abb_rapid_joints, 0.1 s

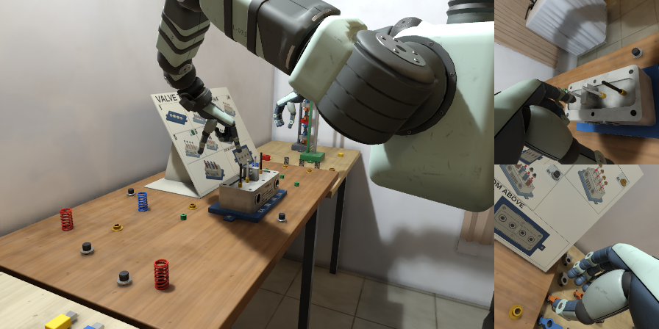R joints 119 33 37 64 29 -19 -54, 676 -311 154, 0 1 -100, 98 18 1, 30, tips 13 18 105, 18 61 105, 3 61 105, -10 61 102. L joints 124 13 23 78 -17 -57 -97, 529 75 148, 8 -1 -100, 40 92 2, 58, tips 13 9 104, 13 -87 104, 5 -37 62, -8 -34 55. Torso joints 715. Base. Camera -137 584 350, 72 -64 -27, -66 -75 3
T_ROB_R: MoveAbsJ [118.5,33.0,37.2,64.0,28.8,-19.5,-53.8], vmax, fine, tool0;
T_ROB_R: g_MoveTo 29.9;
T_ROB_R: Set_thumb [12.9,18.2,104.8];
T_ROB_R: Set_index [17.7,60.6,105.2];
T_ROB_R: Set_middle [3.4,60.7,104.8];
T_ROB_R: Set_ring [-10.4,60.7,102.3];
T_ROB_L: MoveAbsJ [124.2,12.9,23.1,77.8,-16.8,-56.7,-96.5], vmax, fine, tool0;
T_ROB_L: g_MoveTo 58.1;
T_ROB_L: Set_thumb [12.8,8.9,103.6];
T_ROB_L: Set_index [13.0,-87.2,104.5];
T_ROB_L: Set_middle [5.1,-36.5,62.4];
T_ROB_L: Set_ring [-8.4,-33.7,55.4];
Set_torso [714.7];
Set_base [0.0,0.0,0.0];

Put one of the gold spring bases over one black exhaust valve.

T_ROB_R: g_MoveTo 29.8;
T_ROB_R: Set_thumb [13.0,18.2,104.8];
T_ROB_R: Set_index [17.6,60.8,105.2];
T_ROB_R: Set_middle [3.4,60.8,104.8];
T_ROB_R: Set_ring [-10.5,61.3,102.3];
T_ROB_L: MoveAbsJ [122.0,14.7,22.5,77.8,-14.9,-52.9,-93.2], vmax, fine, tool0;
T_ROB_L: g_MoveTo 41.3;
T_ROB_L: Set_thumb [12.8,-4.1,104.6];
T_ROB_L: Set_index [13.0,-78.2,105.5];
T_ROB_L: Set_middle [5.1,-36.6,62.5];
T_ROB_L: Set_ring [-8.4,-34.0,54.9];
